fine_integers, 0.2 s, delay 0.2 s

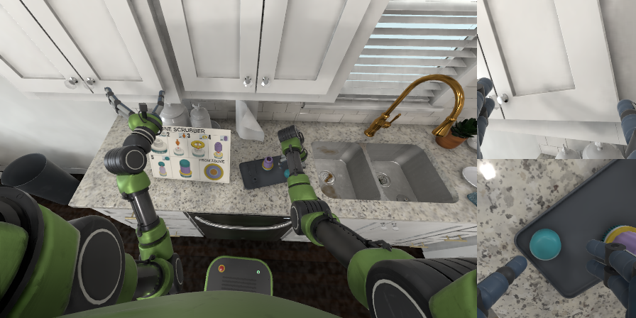R 605 -214 1005, 1 7 -100, 23 97 7, 63, tips 0 -40 146, 12 39 147, -12 39 146. L 561 366 1448, 86 47 21, 51 -79 -34, 126, tips 0 75 145, 12 -74 147, -12 -74 147. Base. Head 5 57. Camera 104 7 1828, 54 5 -84, 9 -100 0
60494,-21439,100481,-3587,-31184,-1066,6254,0,-4041,14552,1152,3942,14694,-1151,3903,14640,56134,36597,144793,-16424,-1173,-18635,12610,0,7517,14544,1152,-7403,14656,-1152,-7403,14656,0,0,0,852,9962

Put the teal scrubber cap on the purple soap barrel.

61008,-23012,99120,-8224,-30340,8,6271,0,-4036,14557,1151,3934,14701,-1151,3985,14639,56137,36604,144786,-16427,-1178,-18634,12610,0,7519,14542,1151,-7410,14652,-1152,-7410,14652,3,-7,1,852,9962
